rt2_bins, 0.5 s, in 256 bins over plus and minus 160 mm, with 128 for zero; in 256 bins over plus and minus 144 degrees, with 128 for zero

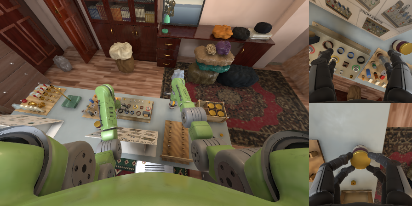R 599 -157 78, 0 0 -100, 99 -11 0, 33, tips 19 -25 146, 18 25 146, -18 22 145, -18 -23 145. L 451 283 166, 0 0 -100, -32 95 0, 126, tips 18 74 147, 18 -74 147, -18 -74 147, -18 74 147. Base. Camera 103 2 875, 52 1 -85, 2 -100 0

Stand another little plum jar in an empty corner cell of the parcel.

0 128 128 135 128 128 128 217 128 129 128 128 126 127 128 127 128 128 129 128 128 128 128 128 128 128 0 128 128 128 128 128 128 128 128 128 128 128 128 128 128 128
